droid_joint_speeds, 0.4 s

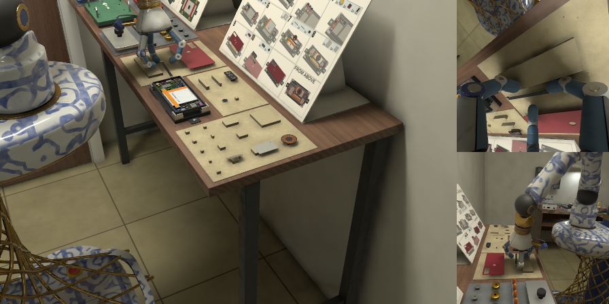R joints -58 46 -28 107 12 40 -5, 426 202 811, 1 -26 -97, 86 50 -13, 46, tips 0 -31 133, 27 16 133, -27 15 133. Torso joints 526. Base. Camera 36 -980 1436, 36 72 -60, 89 -45 -2

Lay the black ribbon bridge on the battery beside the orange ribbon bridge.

[0.01, -0.01, 0.00, 0.03, 0.00, -0.02, -0.01, 0.68, 0.000, 0.000, 0.000, 0.000, 0.000, 0.000, 0.000, 0.000, 0.000, 0.000, 0.000, 0.000, 0.000]
